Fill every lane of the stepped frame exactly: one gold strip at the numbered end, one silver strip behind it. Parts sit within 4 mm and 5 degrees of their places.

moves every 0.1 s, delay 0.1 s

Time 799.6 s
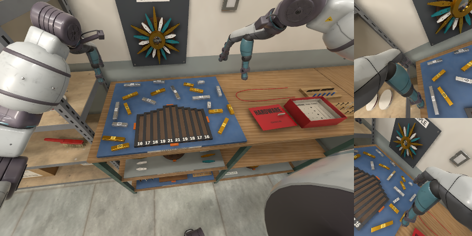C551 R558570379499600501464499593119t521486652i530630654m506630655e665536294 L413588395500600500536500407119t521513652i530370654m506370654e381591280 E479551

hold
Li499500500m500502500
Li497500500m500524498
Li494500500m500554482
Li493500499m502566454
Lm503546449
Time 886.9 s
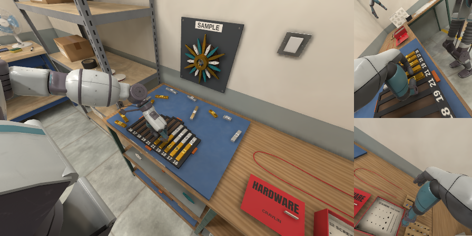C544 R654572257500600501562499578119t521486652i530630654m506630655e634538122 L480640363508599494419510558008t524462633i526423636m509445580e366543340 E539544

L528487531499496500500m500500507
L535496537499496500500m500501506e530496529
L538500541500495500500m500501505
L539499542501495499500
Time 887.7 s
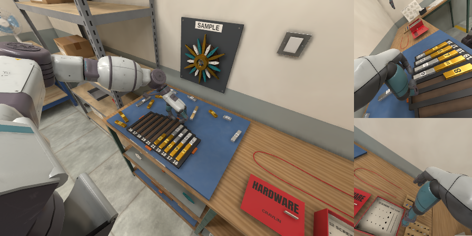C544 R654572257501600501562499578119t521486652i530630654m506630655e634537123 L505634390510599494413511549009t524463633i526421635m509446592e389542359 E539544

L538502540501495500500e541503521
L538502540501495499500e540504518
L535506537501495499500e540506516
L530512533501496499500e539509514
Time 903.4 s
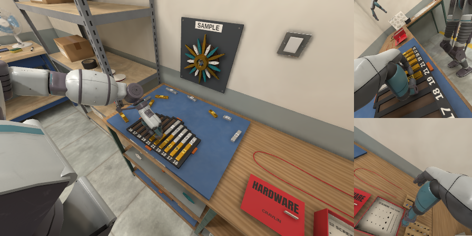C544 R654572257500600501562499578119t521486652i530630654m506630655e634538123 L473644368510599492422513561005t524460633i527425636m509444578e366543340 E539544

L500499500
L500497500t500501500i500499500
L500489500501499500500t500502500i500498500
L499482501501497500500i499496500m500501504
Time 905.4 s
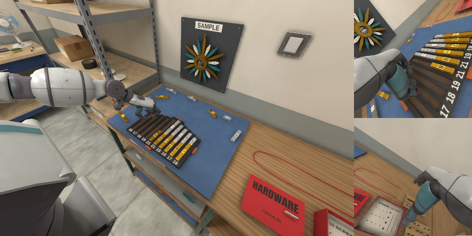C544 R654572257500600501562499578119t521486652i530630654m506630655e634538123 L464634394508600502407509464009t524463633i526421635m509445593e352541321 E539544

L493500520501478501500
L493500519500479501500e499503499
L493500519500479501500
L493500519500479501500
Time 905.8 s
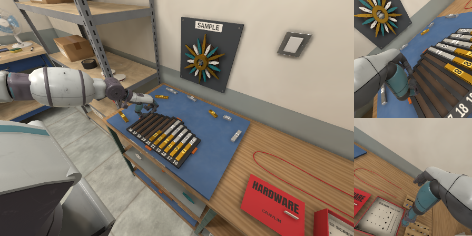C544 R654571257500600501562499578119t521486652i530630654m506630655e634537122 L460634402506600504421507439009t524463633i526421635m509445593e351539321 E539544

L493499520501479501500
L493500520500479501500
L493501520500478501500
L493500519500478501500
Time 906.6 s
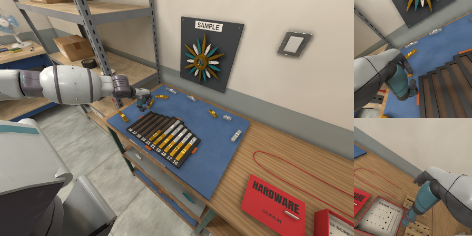C544 R653571257501600501562499578119t521486652i530630654m506630655e634538122 L455634418503600505469506405009t524463633i526421635m509445593e355541327 E539544

L493500520499479501500
L493501520499479501500
L493501519499478501500
L493501519499478501500
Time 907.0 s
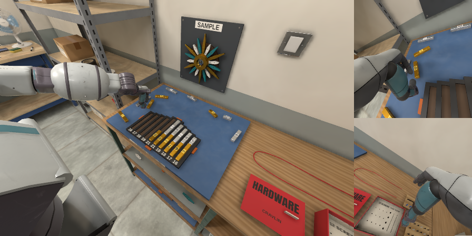C544 R653571257501600501562499578119t521486652i530630654m506630655e634538122 L452634426501600504497504400009t524463633i526421635m509445593e360541333 E539544

L493500519499479501500
L493500519499479501500
L493500520499479501500e519497521
L494500520499479501500
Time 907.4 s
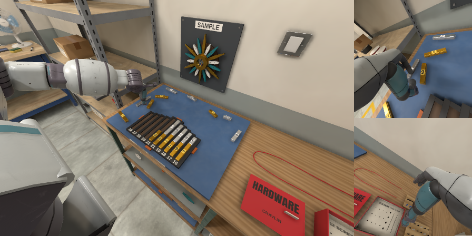C544 R653571257501600501562499578119t521486652i530630654m506630655e634538122 L449634433500600502527502404009t524463633i526421635m509445593e366542340 E539544

L494499520500479501500
L493502519499479501500
L493501519499479500500
L494501519499479500500
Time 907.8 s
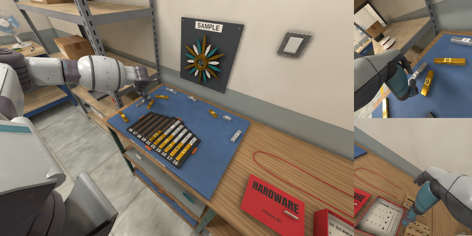C544 R654572257500600501562499578119t521486652i530630654m506630655e634537123 L446634442500600501554501416009t524463633i526421635m509445593e374542348 E539544

L494507518499479500500
L495512516499480500500e526500519
L496515512500483500500
L498513508500488501500
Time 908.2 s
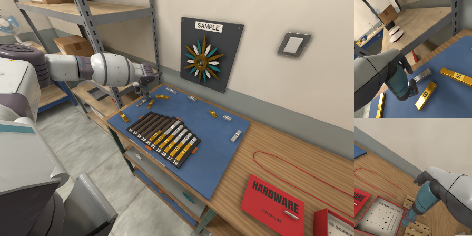C544 R654572257501600501562499578119t521486652i530630654m506630655e634537123 L444638448501600500575499434009t524463633i526421635m509445593e384542355 E539544

L498510503500493501500
hold
hold
hold
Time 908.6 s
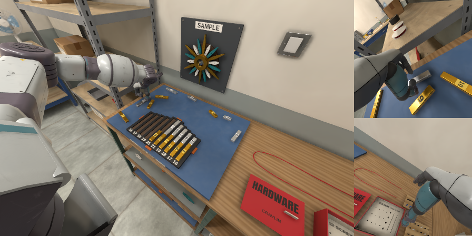C544 R654572257500600501562499578119t521486652i530630654m506630655e634537123 L443641450500600500581500441009t524463633i526421635m509445593e389543358 E539544

hold
hold
hold
L500506499
L500511498500501500500
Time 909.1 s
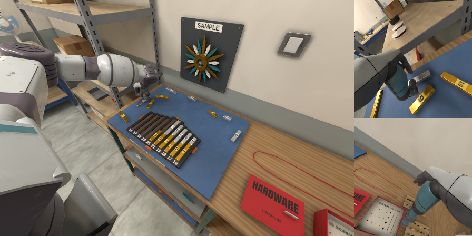C544 R654572257500600501562499578119t521486652i530630654m506630655e634537123 L443641450500600500581500441009t524463633i526421635m509445593e389543358 E539544

L500514498
L500511500t500499500i500501500
L500507501t500495500i501505500
L500504500
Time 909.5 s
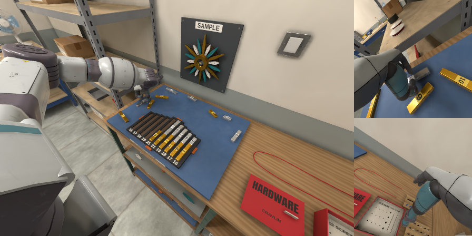C544 R654572257500600501562499578119t521486652i530630654m506630655e634537123 L443645449500600500580500440009t524462633i526421635m509445593e390544359 E539544

Li501505500
Lt500501500i500501500
L500501500t500499499i500502499m500500499
Lt500497498i500504498m500501496
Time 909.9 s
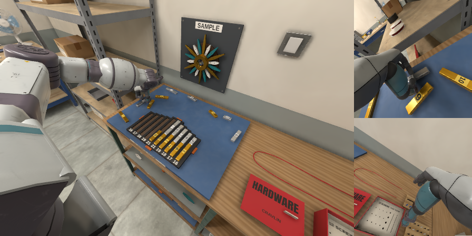C544 R654572257500600501562499578119t521486652i530630654m506630655e634537123 L443646449500600500580500440004t524460633i527425635m509445593e390544359 E539544

Lt501496498i501505498
L500496500t501494498i501506498m500500496
L501487499500502500500m500500496
L502479498500506500500m500500496
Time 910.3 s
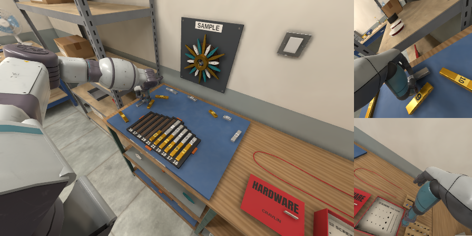C544 R654572257500600501562499578119t521486652i530630654m506630655e634537123 L443645449500600500580500440004t524460633i527425635m509446588e390544359 E539544

L504475495500512500500m500500496
L506477491501517500500
L509482487501520500500m500500496
L511489486501521500500
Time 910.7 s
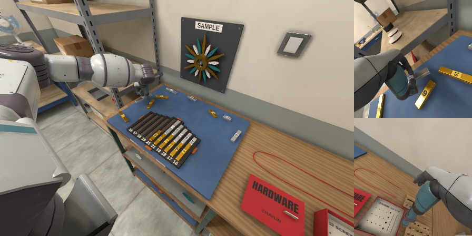C544 R654572257500600501562499578119t521486652i530630654m506630655e634538123 L445636447500600501568501427004t524460633i527426636m509446583e384542355 E539544

L512495486500521500500m500500497
L511499486500521500500m500499498
L511500486500520500500
L510500485501520500500
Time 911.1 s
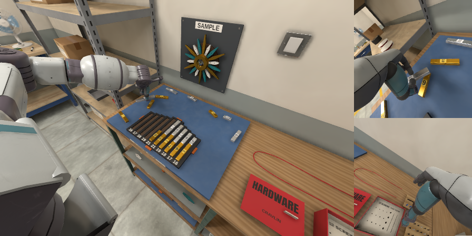C544 R654572257500600501562499578119t521486652i530630654m506630655e634538122 L450634441499600501544502410004t524460633i527426636m509445580e376542349 E539544

L511500485501521500500
L510501485501521500500
L510501486500521499500
L510501486500520499500
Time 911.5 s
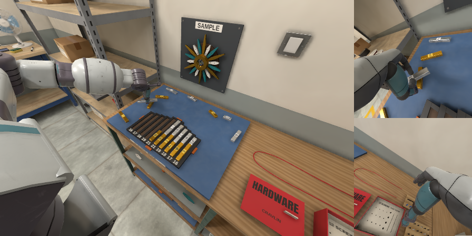C544 R654572257500600501562499578119t521486652i530630654m506630655e634538123 L454634435499600503517503401005t524460633i527426636m509445579e370542344 E539544

L511499486500521499500
L511499486501521499500
L511500486501521499500
L510501485500520499500
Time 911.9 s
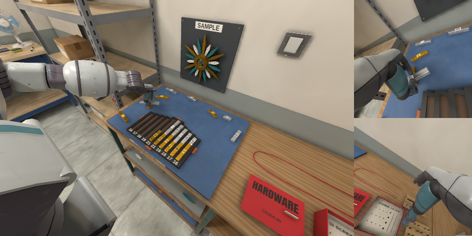C544 R654572257500600501562499578119t521486652i530630654m506630655e634538123 L459634430500600504487504401005t524460633i527426636m509445579e366542339 E539544

L511500485500520499500
L511500486500521499500
L511500486500521500500
L510500486500521499500
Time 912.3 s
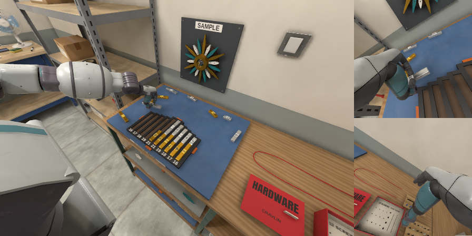C544 R654572257500600501562499578119t521486652i530630654m506630655e634538123 L463634424501600504460505409005t524460633i527426636m509445579e362541336 E539544

L511500486500521499500e496502494
L510500486500520499500e497502495
L511500486500520499500e499502497
L511499486500521499500e499500499
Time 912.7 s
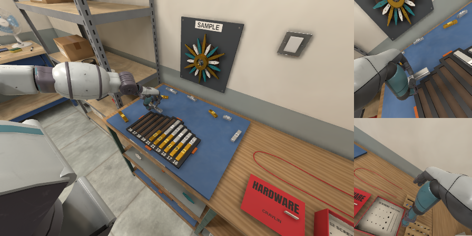C544 R654571257500600501562499578119t521486652i530630654m506630655e634538122 L467634418503600504436505424005t524460633i527426636m509445579e361541334 E539544

L511501486500521499500
L511501486500521499500
L511499486500521499500
L511500486499521499500
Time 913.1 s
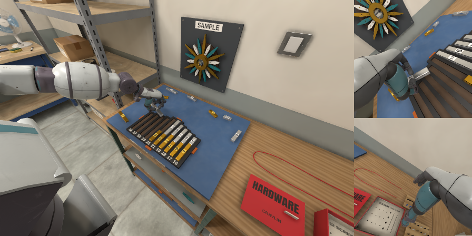C544 R654571257500600501562499578119t521486652i530630654m506630655e634538122 L472634412505600504416507446005t524460633i527426636m509445579e361542334 E539544

L511500486499520499500
L511500486499521500500
L511500486500521500500
L511500486500521499500
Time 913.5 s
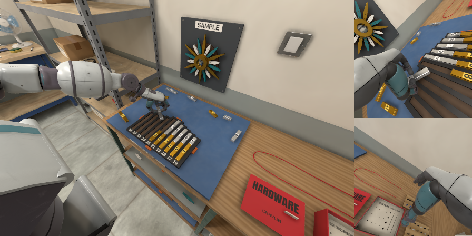C544 R654571257501600501562499578119t521486652i530630654m506630655e634538122 L476634406507600502404507472005t524460633i527426636m509445579e363542336 E539544

L511500486499521499500
L511500486499521500500
L512500486500521500500
L511500486500521499500
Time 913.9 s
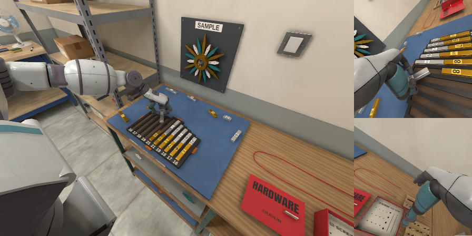C544 R654571257501600501562499578119t521486652i530630654m506630655e634537122 L481634401508600500400508500005t524460633i527426636m509445579e366542340 E539544

L511500486499521499500e514497515
L511500486499521500500
L512499487500521500500
L511504486499521500500
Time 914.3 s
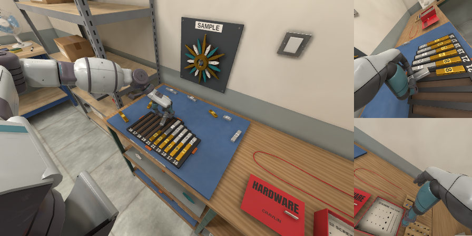C544 R654572257501600501562499578119t521486652i530630654m506630655e634537123 L486634395509600498405509529005t524460633i527426636m509445579e372542346 E539544

L510508488499520500500
L508511491499518500500
L505514494500515500500
L503511497500510500500
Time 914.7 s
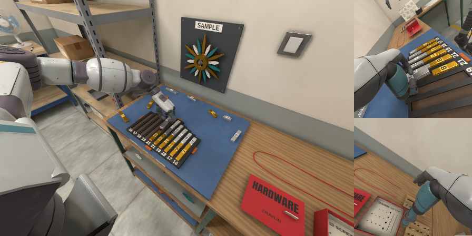C544 R654572257501600501562499578119t521486652i530630654m506630655e634537123 L489637390508600495416510553005t524460633i527426636m509445579e379542352 E539544

L501506498
hold
hold
hold
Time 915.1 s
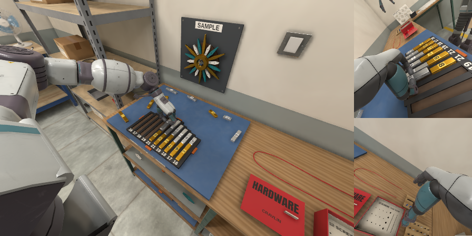C544 R654572257501600501562499578119t521486652i530630654m506630655e634537123 L490640390508600495420510559005t524460633i527426636m509445579e383543354 E539544

hold
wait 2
L499502499500501500500
L498505498500503500500
L498508497
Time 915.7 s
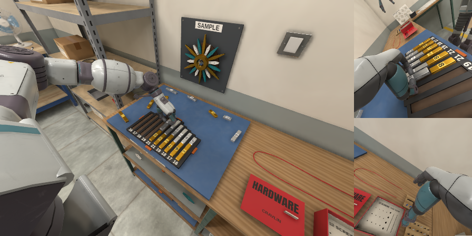C544 R654572257500600501562499578119t521486652i530630654m506630655e634538123 L489640389508600495420510559005t524460633i527426636m509445579e383543354 E539544

L498508498
L498507498
L499504499
L500502500
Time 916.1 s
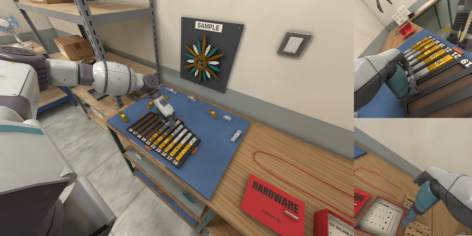C544 R654572257500600501562499578119t521486652i530630654m506630655e634537122 L488643389508600494421510561005t524460633i527426636m509445579e383544355 E539544

L500501500
hold
hold
hold
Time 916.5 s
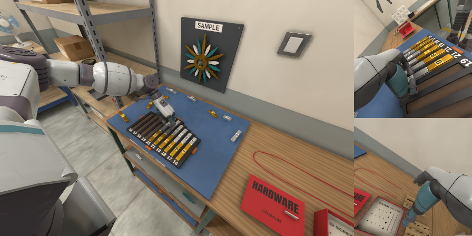C544 R654572257500600501562499578119t521486652i530630654m506630655e634537123 L488644389508600494421510560005t524460633i527426636m509445579e383544355 E539544

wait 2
L500501500t500497499i500502499
Lt499500500i500501500
L500499500t500501500i500499500
L500496500
L500489501500499500500t500502500i500498500
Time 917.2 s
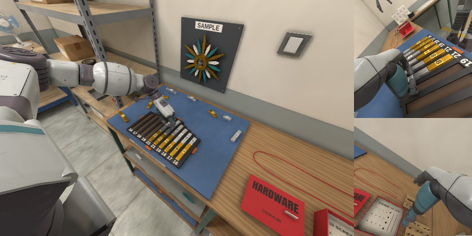C544 R654572257500600501562499578119t521486652i530630654m506630655e634538123 L488644389508600494421510560005t524460633i527425636m509445579e383544355 E539544

L500483502500497500500t500503500i499496500m500501505
L498479507500491500500t500501500m500501508
L497480512500486500500m500501509
L496486520500482500500m500500507
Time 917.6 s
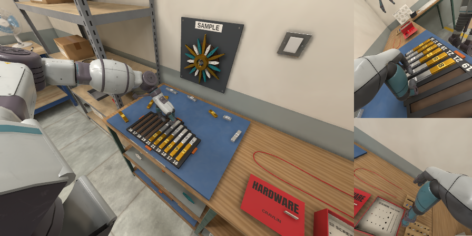C544 R654572257500600501562499578119t521486652i530630654m506630655e634538122 L488638390508600495418509556009t524463633i526422636m509446584e380543353 E539544

L495494524500480499500m500499505
L495500526499480499500
L494501527500480499500
L495500527500480500500m500500501
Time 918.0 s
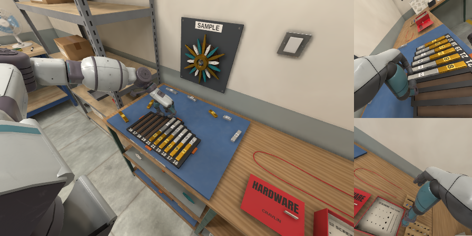C544 R654572257500600501562499578119t521486652i530630654m506630655e634538123 L487634399509599496406510533009t524462633i526421636m509445592e376543349 E539544

L495500526501479500500
L495500526501480499500
L495500526501480499500
L494500526501480500500e496497497
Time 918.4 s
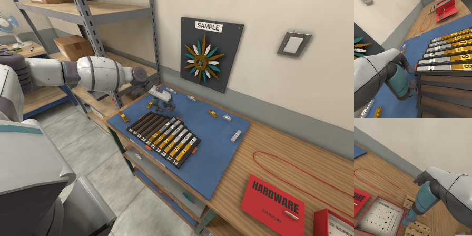C544 R654572257500600501562499578119t521486652i530630654m506630655e634538123 L485634409510599499401510505009t524462633i526421636m509446593e374543347 E539544

L495500526501480500500e498495499
L495500526501480499500
L495500526501480500500
L495500526501479500500
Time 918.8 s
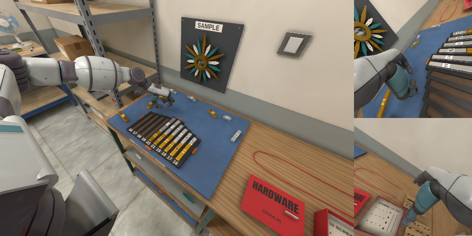C544 R654572257500600501562499578119t521486652i530630654m506630655e634538123 L483634420511599502403511478009t524462633i526421636m509446593e373541347 E539544

L496500526501479500500
L495501526501480500500
L495500526501480500500
L495500527501480500500
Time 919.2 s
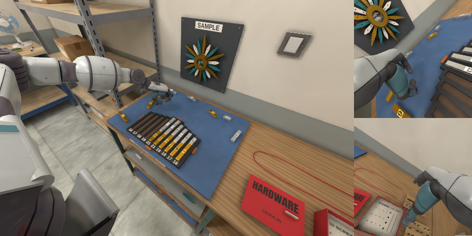C544 R654572257501600501562499578119t521486652i530630654m506630655e634538123 L481634431510599505413511451009t524462633i526421636m509446593e374541347 E539544

L496500527501480500500
L496500527501480500500
L495500526501479500500
L495500526501479501500
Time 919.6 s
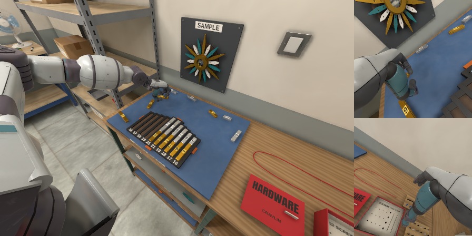C544 R654572257501600501562499578119t521486652i530630654m506630655e634537123 L479634442509599508430511430009t524462633i526421636m509446593e376541349 E539544

L495500527501480501500
L496501527501480501500
L496502527501480500500
L496506525501479500500e518500513
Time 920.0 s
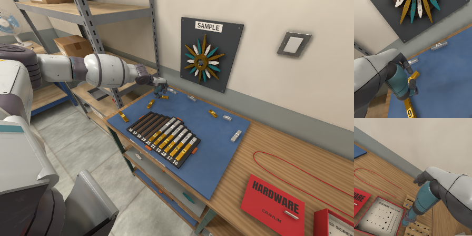C544 R654572257501600501562499578119t521486652i530630654m506630655e634537123 L477634452506599510452511413009t524462633i526421636m509446593e381541353 E539544

L496513522501480501500
L497516516501483501500
L499515510501488501500
L499510504501493501500
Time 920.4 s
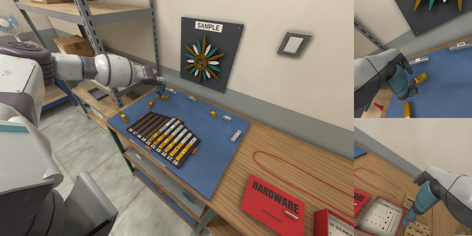C544 R654572257501600501562499578119t521486652i530630654m506630655e634537123 L475638461504599511477512403009t524462633i526421636m509446593e388542358 E539544

hold
hold
hold
hold
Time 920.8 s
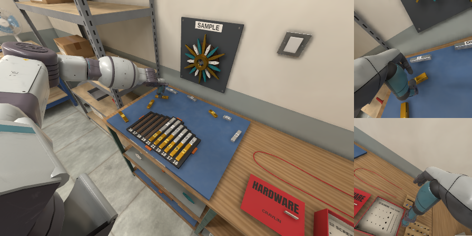C544 R654572257501600501562499578119t521486652i530630654m506630655e634537123 L475641462502599512483512402009t524462633i526421636m509446593e390543359 E539544

hold
hold
L500506500
L500511500
L500514500
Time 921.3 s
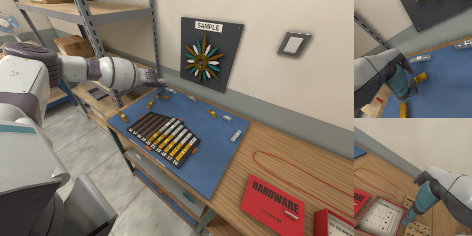C544 R654572257500600501562499578119t521486652i530630654m506630655e634538123 L475642462502599512482512402009t524462633i526421636m509446593e390543359 E539544

L500511500t500499500i500502500
L500508499t501495500i501506500
L500504500
Lt500496500i501506500
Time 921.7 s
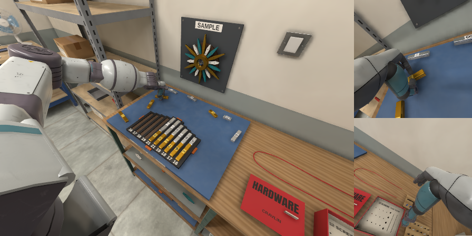C544 R654572257500600501562499578119t521486652i530630654m506630655e634538122 L475646462502599512482512402004t524460633i526424636m509446593e391544360 E539544

Lt500500499i500502499
Lt500498498i500503498m500500498
Lt501496497i501505496m500501496
Li501505497
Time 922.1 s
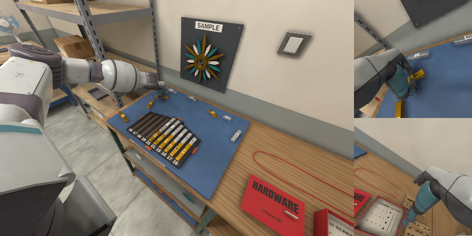C544 R654572257500600501562499578119t521486652i530630654m506630655e634538123 L475646462502599512483513402005t524460633i526425636m509445591e392545360 E539544

L500496499500501500500t500494498i501506497m500500496
L500487498500502500500m500500496
L500479495500506500500m500500496
L499475488500512500500m500500496
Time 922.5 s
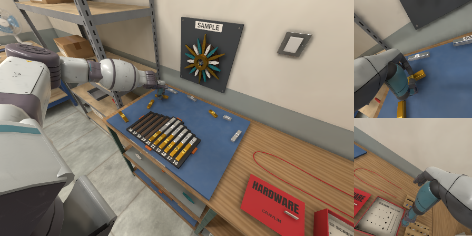C544 R654572257500600501562499578119t521486652i530630654m506630655e634538122 L475643461502599512481512403004t524460633i527425635m509446586e390544359 E539544

L497477479500518500500
L496481471500521500500m500500496
L496488467500521500500
L496495466499521499500
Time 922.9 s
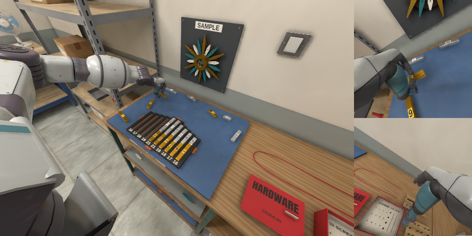C544 R654572257500600501562499578119t521486652i530630654m506630655e634538123 L474635453504599512458513410004t524460633i527425635m509446581e381542353 E539544

L497499467499522499500t501494498i501506498m500499498
L496501467499522500500
L497501466499522500500
L497500466499522499500
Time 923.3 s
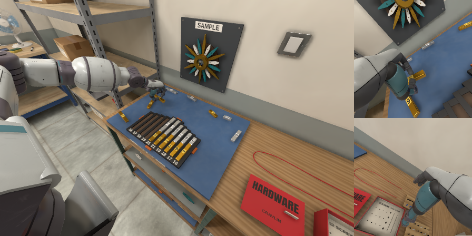C544 R654572257500600501562499578119t521486652i530630654m506630655e634538122 L473634439507599510433512427005t524460634i527426636m509445579e372541346 E539544

L497500466499522499500
L496500466499521500500
L497501465499522500500
L497500466499522499500
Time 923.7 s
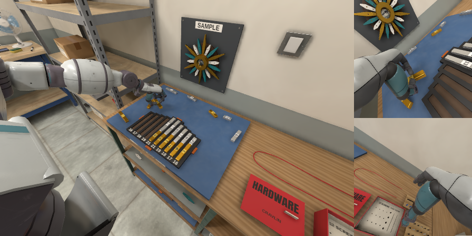C544 R654572257500600501562499578119t521486652i530630654m506630655e634538123 L472634426510599507415512449005t524460634i527426636m509445579e366542340 E539544

L497500466499522499500
L497500466499522500500
L497501465499522500500
L497501466499522500500
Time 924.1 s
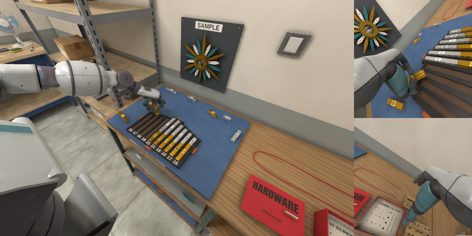C544 R654572257500600501562499578119t521486652i530630654m506630655e634538123 L470634412512599504404513477005t524460634i527426636m509445579e362542335 E539544

L497501466499522500500
L497500466499522500500
L497500466498522500500e499503497
L497500466498521500500e500503499
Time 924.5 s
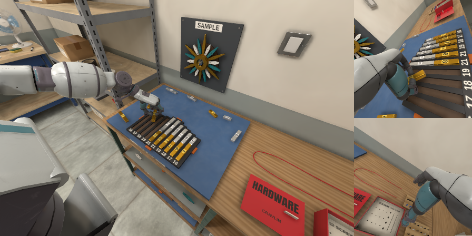C544 R654572257500600501562499578119t521486652i530630654m506630655e634538122 L469634398513599501401513506005t524460634i527426636m509445579e360542333 E539544

L497501466499522501500e501502500
L498500466499522501500e502500501
L497504468499522501500
L498508470499522500500
